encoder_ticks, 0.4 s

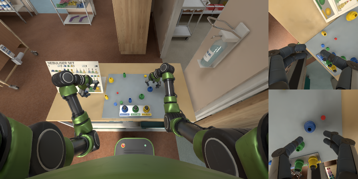R joints 0 18 85 37 -92 107, 588 -158 928, -1 -3 -100, -21 -98 3, 55, tips 0 -37 145, 12 35 147, -12 36 146. L joints 21 3 128 38 -107 134, 452 293 1066, 0 0 -100, 72 -69 0, 34, tips 0 26 130, 12 -25 131, -12 -25 130. Torso joints 723. Base. Head 0 60. Camera 101 1 1711, 50 0 -87, 0 -100 0
2049,2249,3011,2474,997,3263,55,0,-37,145,12,35,147,-12,36,146,2286,2081,3509,2478,829,3578,34,0,26,130,12,-25,131,-12,-25,130,723,0,0,2048,2048,2733

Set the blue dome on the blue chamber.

2035,2279,2926,2481,1008,3182,56,0,-37,145,12,36,147,-12,36,146,2286,2081,3509,2478,829,3578,34,0,26,130,12,-25,131,-12,-25,130,723,0,0,2048,2047,2733
